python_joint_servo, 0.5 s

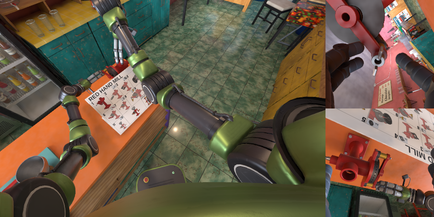R joints -25 64 62 -22 -99 -143, 722 51 349, -9 8 -99, -93 34 11, 126, tips 0 -75 146, 12 74 147, -12 74 147. L joints 18 30 65 47 -52 -107, 795 247 166, 60 -80 -1, 53 41 -74, 42, tips 0 30 146, 12 -29 147, -12 -29 146. Torso joints 653. Base. Camera 101 -13 782, 49 -12 -87, -23 -97 0
right.servo_j([-0.436, 1.125, 1.083, -0.379, -1.731, -2.487])
right.gripper.move(0.126)
right.move_thumb(0.000, -0.075, 0.146)
right.move_index(0.012, 0.074, 0.147)
right.move_middle(-0.012, 0.074, 0.147)
left.servo_j([0.313, 0.529, 1.128, 0.828, -0.906, -1.864])
left.gripper.move(0.042)
left.move_thumb(0.000, 0.030, 0.146)
left.move_index(0.012, -0.029, 0.147)
left.move_middle(-0.012, -0.029, 0.146)
torso.move(0.653)
base.move(0.000, 0.000, 0.000)

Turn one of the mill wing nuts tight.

right.servo_j([-0.435, 1.124, 1.086, -0.379, -1.732, -2.488])
left.servo_j([0.320, 0.551, 1.264, 0.740, -1.187, -1.490])
left.move_index(0.012, -0.028, 0.147)
base.move(0.000, 0.000, -0.001)
